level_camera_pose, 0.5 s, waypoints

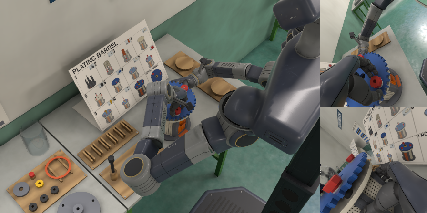R 82 1246 1016, -25 14 -96, -97 0 25, 87, tips 15 -8 124, 21 93 126, 4 94 126, -12 93 121, -28 91 108. L 87 1150 893, 0 100 -1, -52 -1 -85, 35, tips 15 -22 124, 24 -71 125, 6 -72 126, -10 -40 66, -21 -40 59. Base. Camera 1331, 2 78 62, 100 -2 0
R520811504475514404403500525087t500500500i500500500m500500500r500500500l500500500 L522788473500600499448499415035t500500500i500500500m500500500r500500500l500500500 B500500500

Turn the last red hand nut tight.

R520811504475514404403500525072t501529503i500482500m500493500r500496501l500500501 L522787473500600499536500407035i499500500l500501501
